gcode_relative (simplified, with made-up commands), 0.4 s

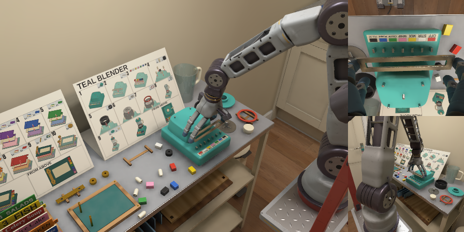R 733 152 110, 15 1 -99, 0 100 1, 126, tips 18 -85 140, 18 86 139, -18 79 143, -18 -78 143. Base. Camera 139 881 924, 56 -54 -63, -68 -73 2

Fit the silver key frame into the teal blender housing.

G91 G1 X-4.3 Y-5.4 Z-23.6
